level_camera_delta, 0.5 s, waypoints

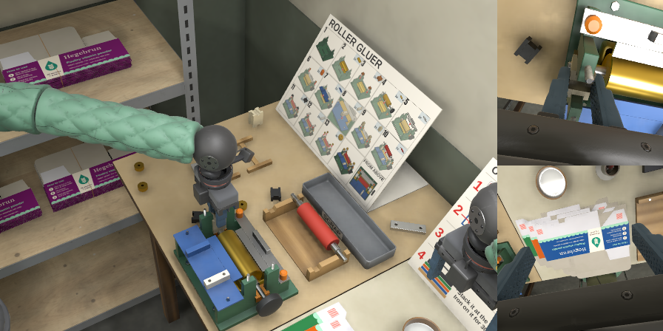R 335 800 476, 0 100 0, 49 0 -87, 110. L -55 1012 806, 0 100 0, 49 0 -87, 24. Base. Camera 1103, 1 73 69, 100 -1 0

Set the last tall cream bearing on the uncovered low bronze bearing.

R500500500500500500500 L500501500500500500515 B500500500
